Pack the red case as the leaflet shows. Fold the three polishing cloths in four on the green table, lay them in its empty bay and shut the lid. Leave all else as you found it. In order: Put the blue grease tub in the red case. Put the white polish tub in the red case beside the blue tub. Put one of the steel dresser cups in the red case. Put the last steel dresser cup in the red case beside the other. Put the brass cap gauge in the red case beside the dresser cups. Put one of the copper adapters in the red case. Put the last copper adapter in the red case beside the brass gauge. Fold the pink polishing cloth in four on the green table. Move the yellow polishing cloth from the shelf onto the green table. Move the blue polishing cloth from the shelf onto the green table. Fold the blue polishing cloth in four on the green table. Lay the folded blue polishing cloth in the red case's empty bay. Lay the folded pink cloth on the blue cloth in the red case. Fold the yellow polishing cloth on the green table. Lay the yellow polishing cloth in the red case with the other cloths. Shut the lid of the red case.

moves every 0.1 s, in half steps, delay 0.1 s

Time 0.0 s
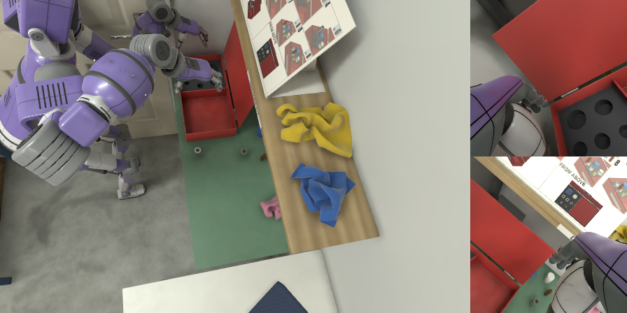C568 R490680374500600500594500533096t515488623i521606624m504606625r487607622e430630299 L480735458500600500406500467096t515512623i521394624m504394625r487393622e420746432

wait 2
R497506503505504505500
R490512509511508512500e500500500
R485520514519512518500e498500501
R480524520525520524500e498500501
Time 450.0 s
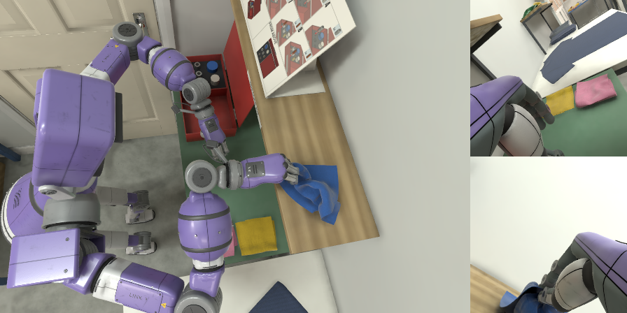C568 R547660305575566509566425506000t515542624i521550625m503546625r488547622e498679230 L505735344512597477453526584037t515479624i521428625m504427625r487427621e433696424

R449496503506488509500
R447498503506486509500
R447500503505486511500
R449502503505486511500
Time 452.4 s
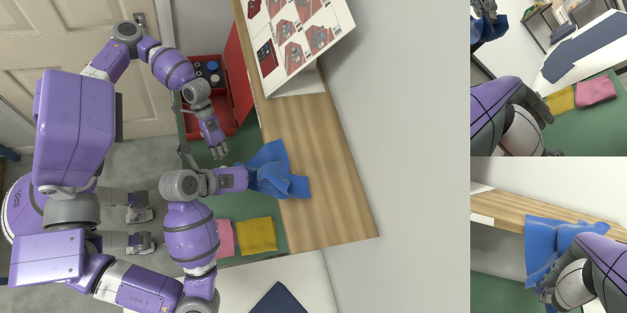C568 R520691311520592534598479499000t515543624i522550626m504546625r488547622e498685227 L505735344513597477453526584037t515479624i521428625m504427625r487427621e433695424

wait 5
R494502502501496502500 L499500502
R488502503501492502500 L495500505
R479502507499486504500 L492500510
R471502509498480509500 L491500515
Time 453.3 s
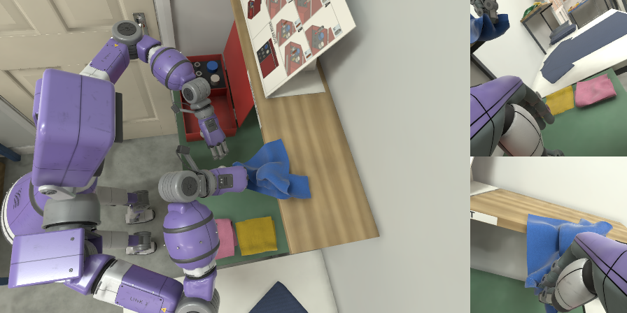C568 R519691311517592535598480503000t515543624i522550626m504546625r488547622e498686227 L504735345512597477453526584037t515479624i521428625m504427625r487427621e431694424

R468502512499478511500 L490500517
R466504513499476511500 L490500517
R464504513500474508500 L488500518
R464504512500474508500 L488500518500498500500
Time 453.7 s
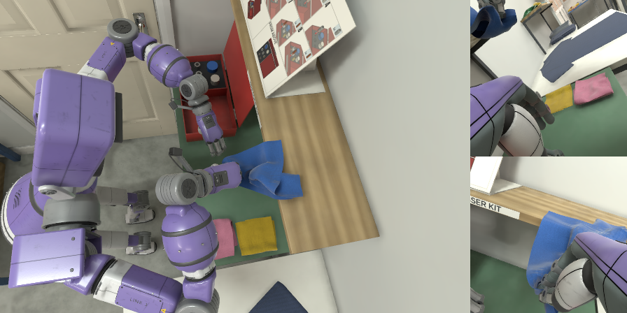C568 R511692314505593536597487520000t515543624i522550626m504547625r488547622e497687227 L502735349513597477453526584037t515479624i521428625m504427625r487427621e427693425

R466502511499476511500 L488500518
R466504513499476511500 L490500517500500500500
R467504515499476511500 L490500517
R465504515499476511500 L490500517
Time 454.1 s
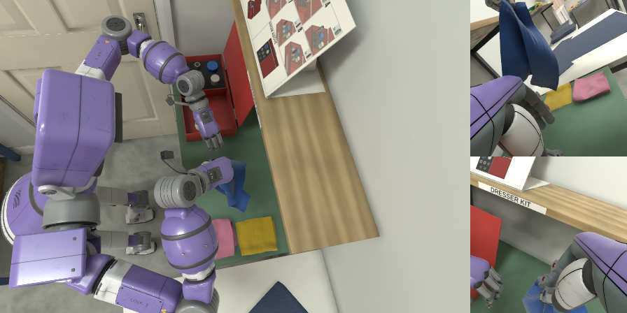C568 R502693317490593534592495540000t515544623i522550626m504547625r488547622e498689227 L499735353513597477452526584037t515479624i521428625m504427625r487427621e423692426

R465506515499476511500 L489500515
R467508517498480509500 L493500512
R470514518496484509500 L496500507
R476516519494490510500 L497500505
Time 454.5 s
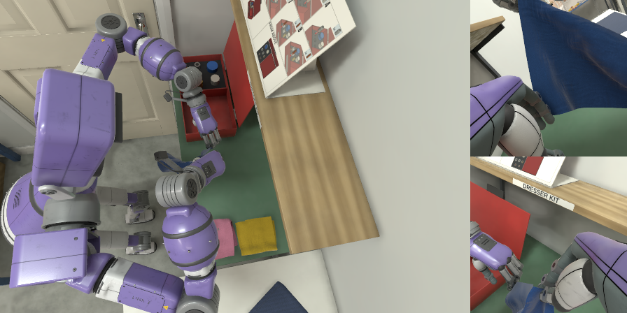C568 R495695321479593531585502553000t515544623i522550626m504547626r488547622e499691231 L498735355513597477452526584037t515479624i521428625m504427625r487427621e420691427

R488514511496500507500
R505510503498508501500
R523506492501516496500
R535502485502520491500
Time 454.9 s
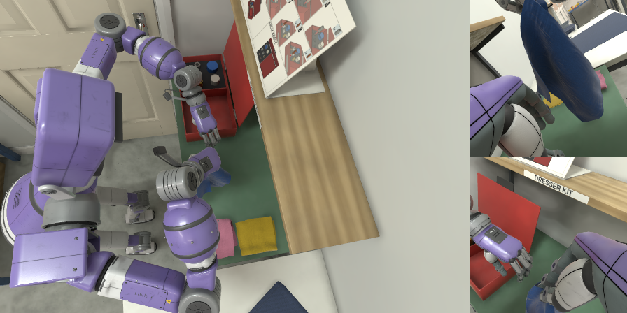C568 R495697322479593530587504549000t515544623i522550626m504547626r488547622e499691232 L498735356513597477452526584037t515479624i521428625m504427625r487427621e420691427

R539500484503522489500
R539500484505524488500
R539500482505524488500
R539500482503524489500
